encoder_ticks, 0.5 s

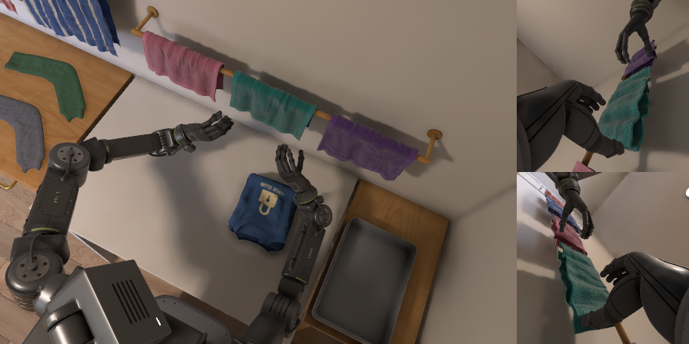R joints 33 11 -11 64 -41 58 2, 663 -101 1032, 88 39 27, -47 72 51, 61, tips 12 3 105, 18 76 106, 3 76 105, -11 77 102, -24 78 91. L joints 71 36 -103 65 -121 -66 134, 663 115 1041, 88 -38 27, 47 72 -51, 61, tips 12 -2 105, 18 -76 106, 3 -76 105, -10 -77 103, -23 -77 91. Torso joints 728. Base. Camera 118 -180 1999, 41 12 -90, 44 -90 8
2422,2172,1925,2777,1582,2711,2069,61,12,3,105,18,76,106,3,76,105,-11,77,102,-24,78,91,2857,2462,876,2791,670,1301,3572,61,12,-2,105,18,-76,106,3,-76,105,-10,-77,103,-23,-77,91,728,0,0,2048

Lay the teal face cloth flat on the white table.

2455,2164,1925,2719,1584,2731,2054,61,12,3,105,18,76,106,3,76,105,-11,77,102,-23,77,91,2860,2428,872,2722,662,1286,3605,61,13,-3,105,18,-76,106,3,-76,105,-10,-77,103,-23,-77,91,728,0,0,2048
